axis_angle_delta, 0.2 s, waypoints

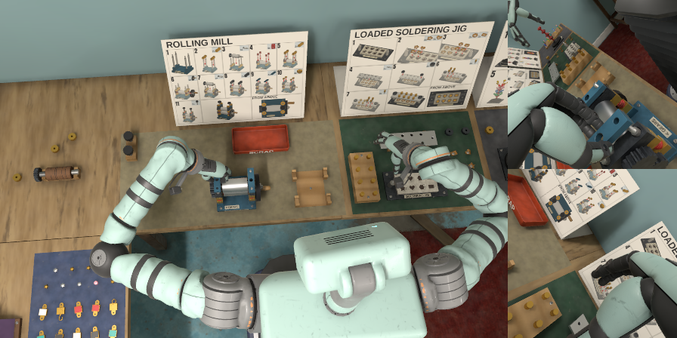R 412 -218 214, 0 0 -100, 94 34 0, 81, tips 12 -10 103, 18 88 104, 4 88 105. L 400 246 164, 0 0 -100, 3 100 0, 13, tips 13 -26 104, 18 -51 105, 3 -51 106. Base. Camera 15 183 1364, 32 -3 -95, -8 -100 1

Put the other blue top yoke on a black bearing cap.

right position: 0.0 0.0 0.0; thumb: 0.0 0.0 0.0; middle: 0.0 0.0 0.0
left position: 0.0 0.0 -1.6; rotation: -0.50 0.86 0.04 0.6; gripper: 0.0; thumb: 0.2 -1.8 -0.6; index: -0.1 1.1 -0.5; middle: 0.0 0.6 -0.3
base: 0.0 0.0 0.0
